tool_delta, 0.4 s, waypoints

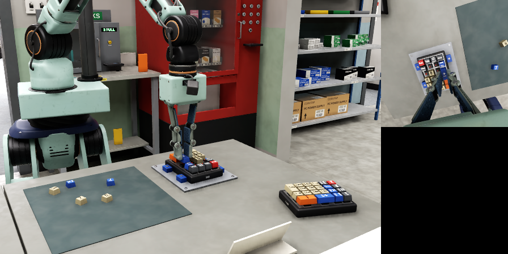R -17 320 888, 0 100 0, -86 0 -52, 15. Camera 385, 0 28 96, 100 0 0

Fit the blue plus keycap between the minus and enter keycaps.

R500501513500500499490
